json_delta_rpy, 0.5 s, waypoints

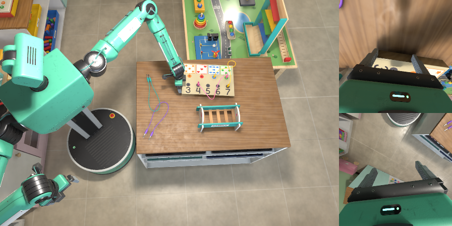R 457 -204 486, 0 0 -100, 0 100 0, 110. L 293 653 38, 10 10 -99, -69 73 0, 96. Base. Camera 770 72 1491, -24 25 -94, 69 72 1

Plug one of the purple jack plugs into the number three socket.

{"right": {"position": {"x": 0.7, "y": 0.4, "z": -0.2}}, "left": {"position": {"x": 16.0, "y": 8.0, "z": 0.8}, "rotation": {"roll": 0.5, "pitch": -1.0, "yaw": 0.4}}}
